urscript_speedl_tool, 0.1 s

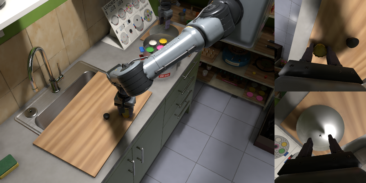R 168 1054 1547, 0 100 0, 55 0 -84, 53. L -71 1097 842, 0 100 0, -96 0 28, 44. Base. Camera 1138, -1 74 67, 100 1 0

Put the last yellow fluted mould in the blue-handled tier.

speedl(in_tool([0.000, 0.000, 0.000, 0.00, 0.00, 0.00]), a=5) # right
rq_move(111) # right
speedl(in_tool([-0.034, -0.011, -0.065, 0.00, 0.00, 0.00]), a=5) # left
rq_move(162) # left
set_base([0.000, 0.000, 0.00])
